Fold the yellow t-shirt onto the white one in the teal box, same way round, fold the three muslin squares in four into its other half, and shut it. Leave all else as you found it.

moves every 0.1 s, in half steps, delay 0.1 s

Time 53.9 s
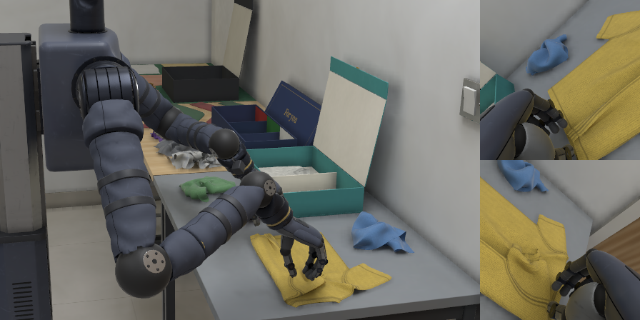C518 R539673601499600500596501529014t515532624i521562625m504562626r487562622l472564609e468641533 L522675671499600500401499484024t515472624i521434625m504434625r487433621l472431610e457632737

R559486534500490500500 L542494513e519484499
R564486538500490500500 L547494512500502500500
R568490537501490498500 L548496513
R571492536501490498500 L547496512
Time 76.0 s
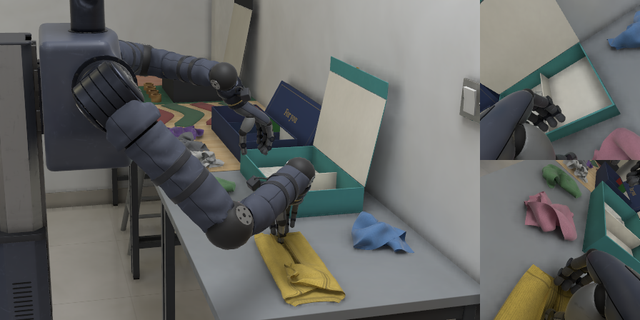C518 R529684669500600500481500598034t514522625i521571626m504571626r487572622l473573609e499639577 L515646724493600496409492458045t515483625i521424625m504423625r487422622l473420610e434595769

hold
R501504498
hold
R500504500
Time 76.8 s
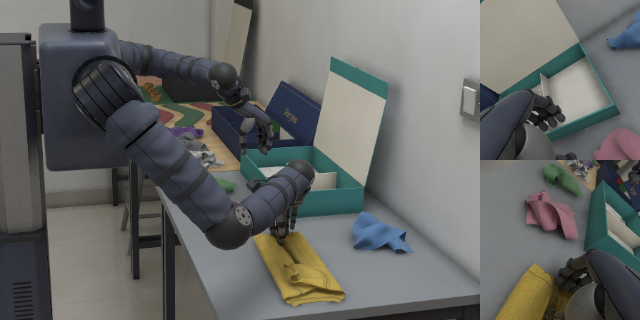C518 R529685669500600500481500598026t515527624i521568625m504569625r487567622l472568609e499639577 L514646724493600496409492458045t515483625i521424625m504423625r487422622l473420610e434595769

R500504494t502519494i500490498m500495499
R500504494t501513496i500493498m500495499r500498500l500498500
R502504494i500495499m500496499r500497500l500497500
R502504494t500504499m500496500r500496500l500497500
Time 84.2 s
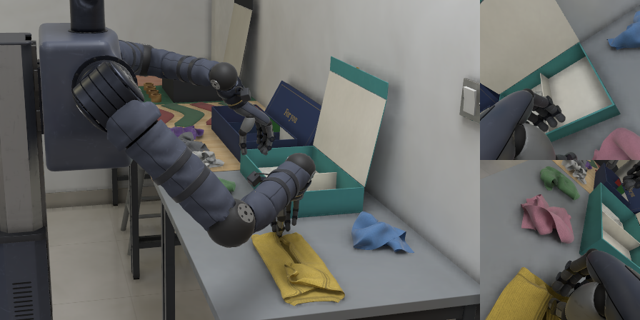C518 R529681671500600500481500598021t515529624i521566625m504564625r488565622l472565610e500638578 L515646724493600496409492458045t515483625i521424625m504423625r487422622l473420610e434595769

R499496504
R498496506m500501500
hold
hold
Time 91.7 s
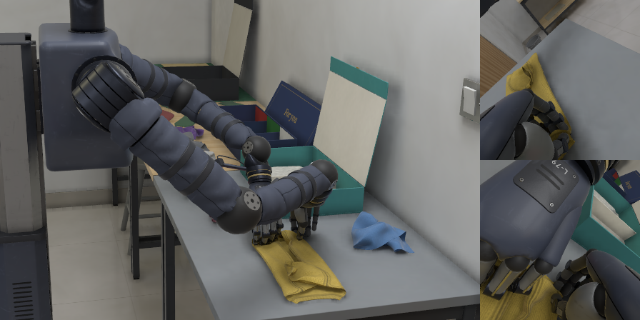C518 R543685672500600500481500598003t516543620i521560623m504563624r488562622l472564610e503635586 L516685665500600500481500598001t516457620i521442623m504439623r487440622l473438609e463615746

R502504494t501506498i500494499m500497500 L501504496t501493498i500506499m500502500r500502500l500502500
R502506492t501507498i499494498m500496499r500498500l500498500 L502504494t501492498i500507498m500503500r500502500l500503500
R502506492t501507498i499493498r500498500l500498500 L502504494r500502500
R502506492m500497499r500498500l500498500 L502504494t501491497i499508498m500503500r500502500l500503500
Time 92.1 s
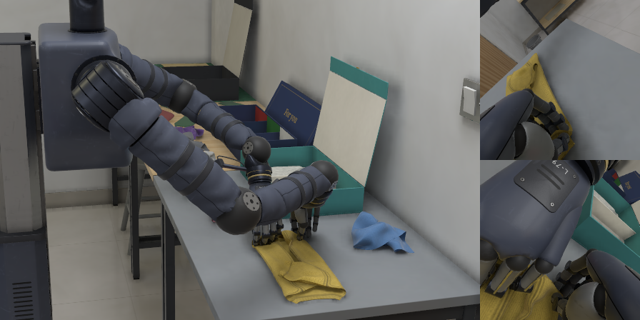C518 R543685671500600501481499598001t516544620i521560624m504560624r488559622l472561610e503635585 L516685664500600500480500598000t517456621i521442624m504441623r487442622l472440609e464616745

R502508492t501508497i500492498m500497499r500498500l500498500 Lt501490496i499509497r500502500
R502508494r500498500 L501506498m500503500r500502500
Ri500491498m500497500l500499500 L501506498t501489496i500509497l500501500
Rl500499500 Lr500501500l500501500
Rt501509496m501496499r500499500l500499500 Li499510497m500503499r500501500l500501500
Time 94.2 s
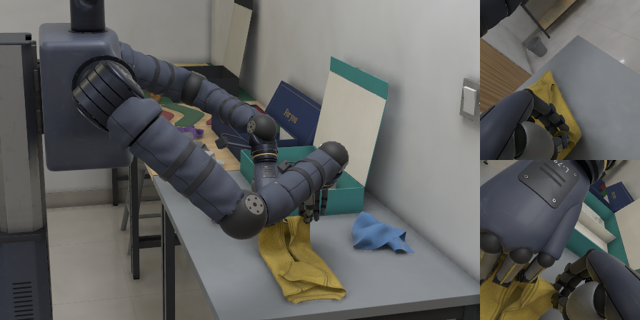C518 R545667659499600506481494598000t515544622i520559625m504555624r488552622l472554609e505632572 L518667653499600503481497598000t516456622i521443625m504444625r487448622l472446609e473609741

R502488488 L502488486t501486494
R501496496m501496498l500499500 L499496496
Rt502514494i499487495m501495498r500499500
Li499512495
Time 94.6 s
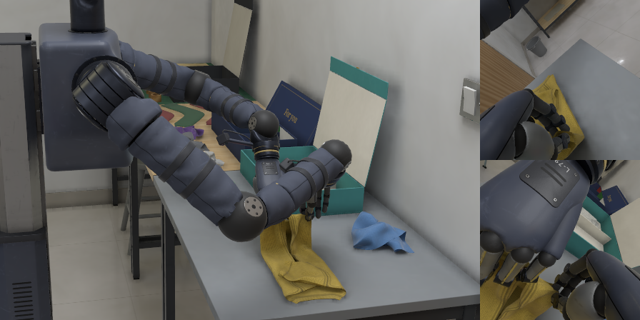C518 R546666657498600507481492598000t515545622i521558626m504555624r488552622l472553610e505632570 L519665652499600504481496598000t516456622i521443625m504444625r487448622l472446609e474608740

hold
R501498498 L501498498
R503490490502500501500 L501492490
R504482480504500499500 L504482480502500501500e519484485
R506474466508500500500 L506474466504500499500
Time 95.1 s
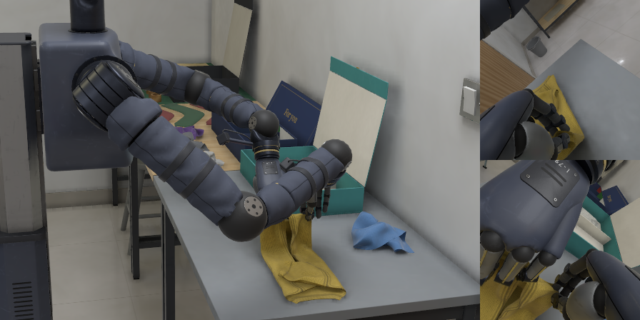C518 R546665656498600508481491598000t515545622i521558626m504555624r488551622l472553609e505631568 L519664650499600504481496598000t516456622i521443625m504444625r487448622l472446609e476607738

R508470454510500503500 L510470455504500499500
R509472449511500503500 L509474449504500501500
R511478449512500502500 L511478449504500501500
R511486449512502502500 L509486450504500499500
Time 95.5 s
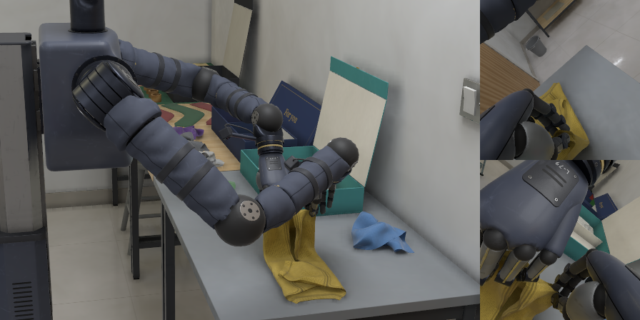C518 R548659647497599516481484597000t515545622i521558626m504555624r488551622l472553609e503631560 L521659641498600507481493598000t516456622i521443625m504444625r487448622l472446609e482604730

R509494449511500503500 L509494450506500500500
R510502447511500503500 L510502447506500500500
R512508445512500502500 L511508445506500500500
R511514443512500502500 L511512445508500500500
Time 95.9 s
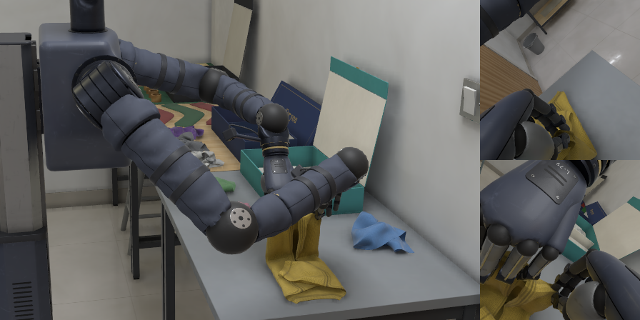C518 R550658636496597525482475595000t515545622i521558626m504555624r488551622l472553609e499631552 L523658630498599511481489598000t516456622i521443625m504444625r487448622l472446609e488603718

R511516445511500503500 L511514445508500502500
R510520447510500503500 L510518447506500502500e519496437
R511522451510500503500 L508522452506500500500
R510528455510500503500 L509526457508500500500
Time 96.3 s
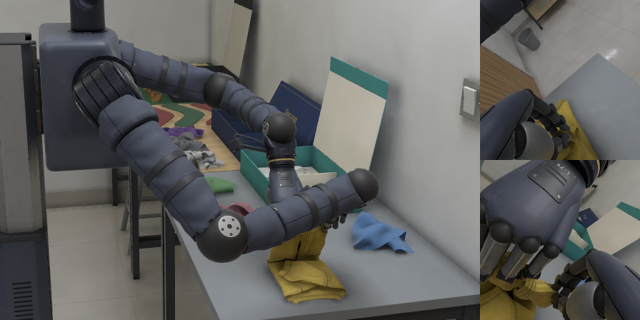C518 R552661624494594533483467593000t515545622i521558626m504555624r488551622l472553609e495633547 L525661619496599517482483597000t516456622i521443625m504444625r487448622l472446609e492603705

R509534457510500501500 L509532457508500500500
R506540460508500500500 L508540461506500500500
R507544464508500502500 L507544464506500500500
R505548470 L505546468506500500500e491526447
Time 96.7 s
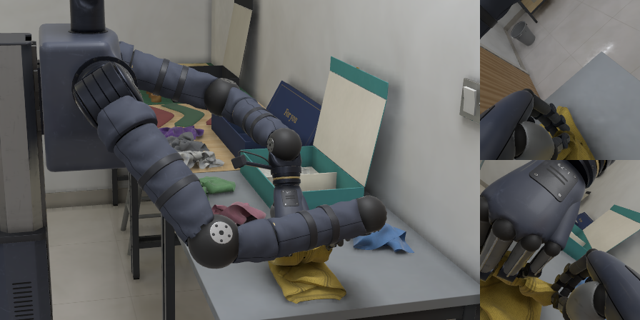C518 R554669616493592539483460590000t515545622i521558626m504555624r488551622l472553609e493634546 L527669610496597522482478596000t516456622i521443625m504444625r487448622l472446609e492606692

R505546476502500501500 L504546474e487534452
R503538484 L503538482502500501500e485530466
R501530490 L501528490502500501500
R502516494 L501516496
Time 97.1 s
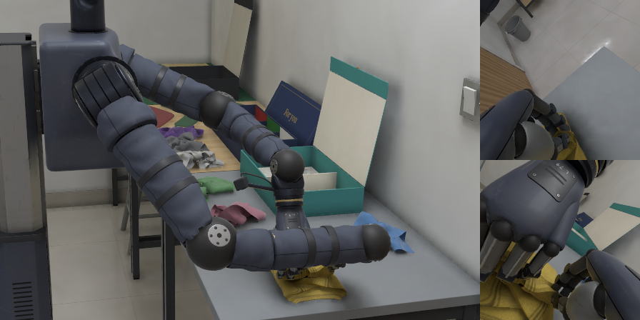C518 R555678611492591541484458589000t515545622i521558626m504555624r488551622l472553609e492635548 L528678605495597525482474595000t516456622i521443625m504444625r487448622l472446609e490611684

R501506498
hold
hold
hold
R501498498t502513494 L499498498
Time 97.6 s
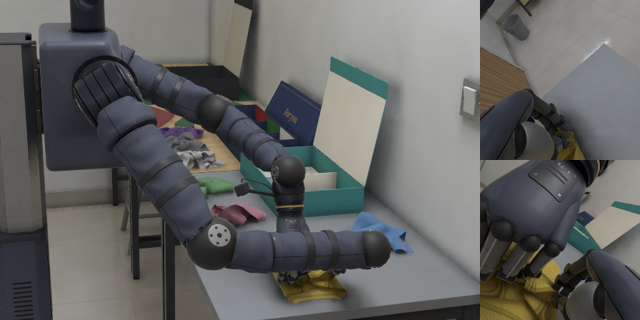C518 R555679611492591541483458589000t515545622i521558626m504555624r488551622l472553609e492635548 L528679605495597525482474595000t516456622i521443625m504444625r487448622l472446609e490612683

R502496494502500501500t501506497i499492497m500500499r500504500l499504500 L500496494t500493497i499507497m500501499r500496500l500496500
R502494494t500492501i500502499m500507501r500511500l500507500 L502496494t499507501i499497499m500494500r500491500l499491501
R502494494t500483503i500508500m500512501r500516501l500512500 L502496494t499516502i500490500m500490501r500487500l500489500
R502494494t500482503i500510500m500511501r500512500 L502498494t499518503i500489501m500490501
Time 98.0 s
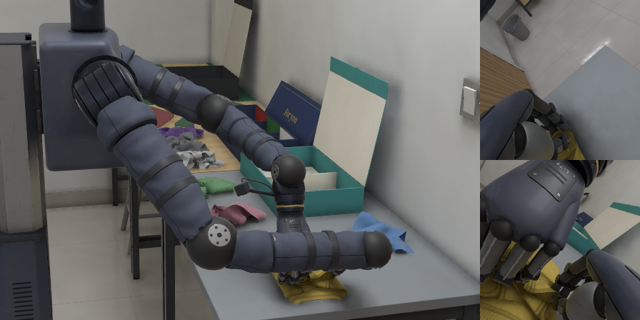C518 R555678610492591542484458589009t515537623i521561625m504561625r488561622l472561610e492635548 L528678604495597525482474595009t515463623i521440625m504438625r487440621l472438610e490611682

R502496494i500507500l500508500 L502496494t500512502i500492501r500492500l501492500
R502496494t500496500l500505500 L502496494t500504500i500498500m500498500r500496500
R502496494r500501500 L500496494
hold
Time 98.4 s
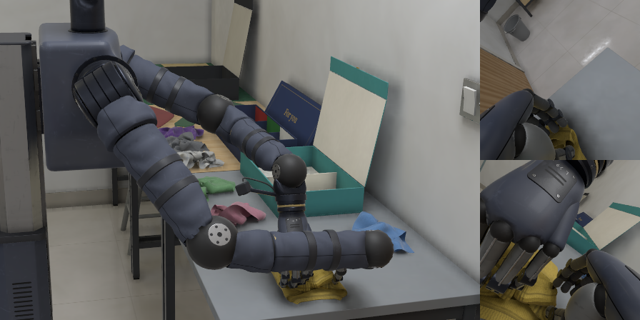C518 R556677608492591542484458589026t515526624i521567625m504567625r488567622l472569610e493635547 L529678602495597525482474595026t515474624i521433625m504432625r487432622l473430610e490611681

L501500498
R500500500
hold
R501498498498500499500 L500498500
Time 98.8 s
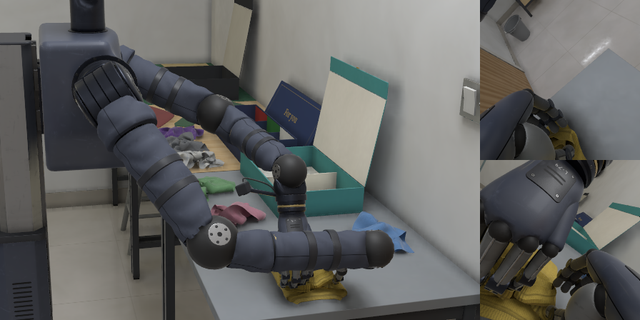C518 R556677608492591542484458589026t515526624i521568625m504567625r488568622l472569609e493635547 L529678602495597525482474595026t515473624i521433625m504432625r487432622l473430610e490611680

R501486490496500499500 L502486492496498499500
R503474478492500498500 L503472484492494498500
R505462464489504497500 L501458490490484497500
R508454454486510498500e492472452 L499446504489478497500
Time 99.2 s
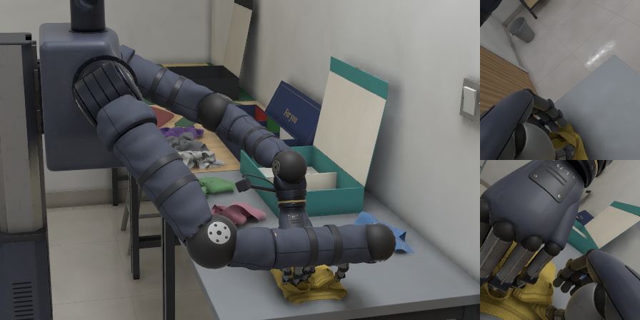C518 R556673603494593537484463591026t515526624i521568625m504567625r488568622l472569609e492632543 L529673600495598521476479595026t515473624i521433625m504432625r487432622l473430610e490610682

R508452452488516498500 L496442520487474496500
R508454454488518498500 L492446533487472496500
R505460457488520498500 L490452539489470497500e503484572
R503466461489520501500 L488460540490470497500
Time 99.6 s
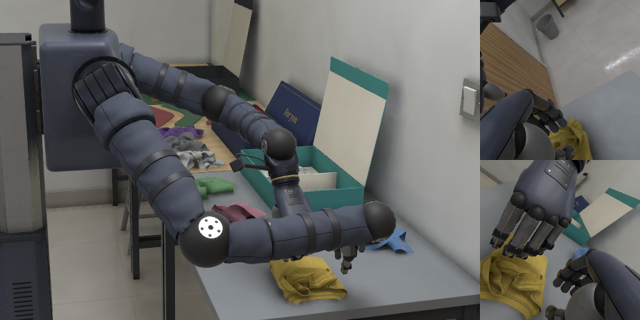C518 R558663593499596528496472596026t515526624i521568625m504567625r488568622l472569609e489626533 L528661605495599510457489589026t515473624i521433625m504432625r487432622l473430610e492607697

R503470463491518502500 L487468542495470496500
R502476465491516502500 L490474545499468498500
R500480465493518502500 L491478550500468500500
R498482466493518502500 L490480553500468500500
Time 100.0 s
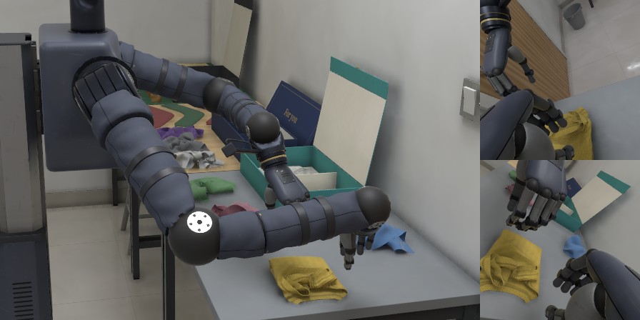C518 R559658585501598522509478597026t515526624i521568625m504567625r488568622l472569609e485622526 L526655615495600507437492577026t515473624i521433625m504432625r487432622l473430610e491606708

R495482469494518500500 L491482558500468500500
R494482471494516500500 L490484560498468499500
R494486471493516502500 L492484562498468499500
R494486471493518502500 L491486564500470500500
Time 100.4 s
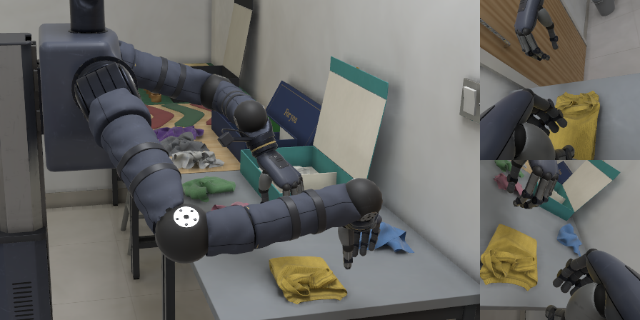C518 R558654578503599517521483596026t515526624i521568625m504567625r488568622l472569609e481618520 L524651627495600504420494560026t515473624i521433625m504432625r487432622l473430610e487606719

R494488471493518502500 L493488563500470500500e482494545
R492488472493518502500 L494490561500468500500e483492541
R491488474493518502500 L494492561500468500500
R491490476493518502500 L493494558500468500500
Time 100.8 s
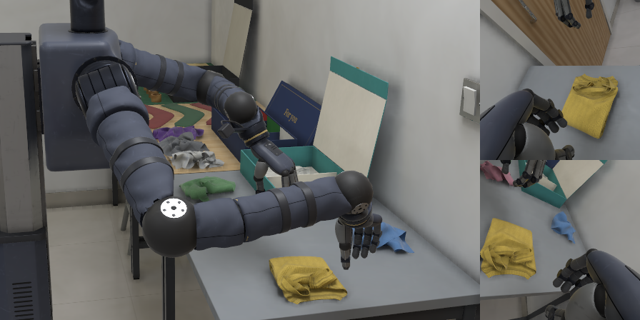C518 R556652572503599511535488593026t515526624i521568625m504567625r488568622l472569609e476613514 L522649641495600502409494540026t515473624i521433625m504432625r487432622l473430610e483605729

R492492477494516500500 L494496553500468500500
R492494477493516502500 L496498549502470501500
R492494477495516503500 L498500548502470501500
R492494479498516501500 L499500546499468502500
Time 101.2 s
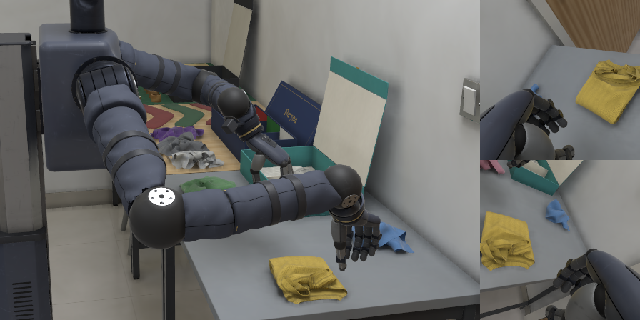C518 R555650567503600506546493588026t515526624i521568625m504567625r488568622l472569609e472607510 L521648651494600501402494518026t515473624i521433625m504432625r487432622l473430610e479606734

R489496480497516503500 L499500546499468502500
R489494480497516503500 L499502546501468502500
R489494480495516503500e483452480 L499502544501468502500
R489494480496516501500e485446481 L502502542501468502500
